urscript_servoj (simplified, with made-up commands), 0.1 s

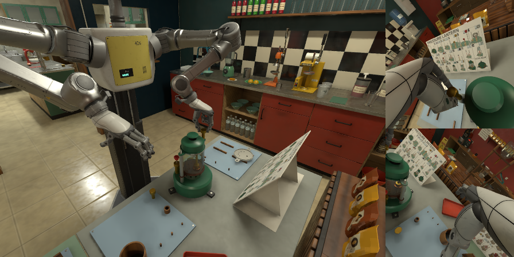R joints 95 89 -131 140 15 -35 90, 493 -288 343, 0 0 -100, 94 35 0, 104, tips 6 -38 115, 24 142 112, 6 143 112, -11 143 108. L joints 91 36 -111 131 53 -91 157, 521 80 285, 0 -1 -100, -81 -59 1, 11, tips 15 -32 134, 17 -69 135, 7 -48 68, -11 -47 60. Torso joints 905. Base. Camera 980 -506 700, -59 65 -48, 74 67 0
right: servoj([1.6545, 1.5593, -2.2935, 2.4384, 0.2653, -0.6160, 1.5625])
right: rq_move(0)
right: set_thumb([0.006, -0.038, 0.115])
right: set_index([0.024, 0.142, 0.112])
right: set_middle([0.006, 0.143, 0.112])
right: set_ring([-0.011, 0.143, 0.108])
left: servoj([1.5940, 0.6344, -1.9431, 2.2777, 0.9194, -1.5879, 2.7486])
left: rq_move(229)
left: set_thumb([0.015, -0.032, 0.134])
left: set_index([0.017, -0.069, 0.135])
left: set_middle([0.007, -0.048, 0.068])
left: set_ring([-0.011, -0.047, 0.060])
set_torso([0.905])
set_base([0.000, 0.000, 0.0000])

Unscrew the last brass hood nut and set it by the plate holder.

right: servoj([1.6582, 1.5598, -2.2942, 2.4406, 0.2692, -0.6174, 1.5608])
right: set_thumb([0.005, -0.039, 0.114])
right: set_index([0.025, 0.142, 0.112])
right: set_middle([0.007, 0.142, 0.113])
left: servoj([1.5893, 0.5844, -1.8818, 2.2253, 1.0838, -1.6707, 2.8900])
left: rq_move(255)
left: set_thumb([0.018, -0.054, 0.127])
left: set_index([0.020, -0.047, 0.128])
set_base([0.000, 0.000, -0.0001])
